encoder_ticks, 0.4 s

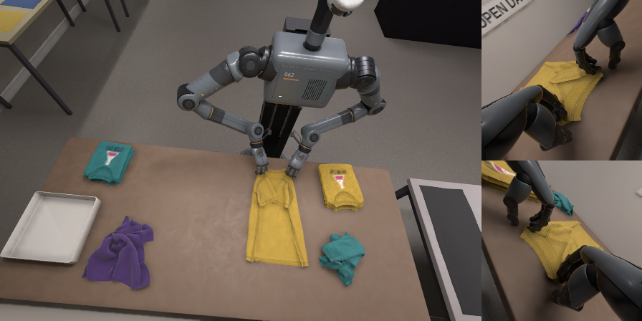R joints 24 62 -104 124 -37 -57 99, 267 -98 20, 7 0 -100, 90 43 7, 28, tips 17 26 124, 26 69 124, 6 71 125, -14 68 121. L joints -17 46 -66 122 -38 -49 65, 266 64 23, 7 -2 -100, -92 39 -7, 25, tips 17 -26 124, 25 -68 125, 6 -68 125, -14 -68 121. Torso joints 770. Base. Camera 846 -233 1085, -50 2 -87, -8 99 7
2317,2757,859,3456,1622,1397,3169,28,17,26,124,26,69,124,6,71,125,-14,68,121,1852,2575,1294,3434,1619,1494,2792,25,17,-26,124,25,-68,125,6,-68,125,-14,-68,121,770,0,0,2048

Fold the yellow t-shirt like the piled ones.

2330,2802,860,3522,1640,1386,3144,30,17,24,124,25,70,125,6,71,125,-15,71,121,1858,2610,1294,3503,1649,1457,2771,30,17,-24,124,26,-70,125,6,-70,125,-15,-70,121,771,0,0,2048
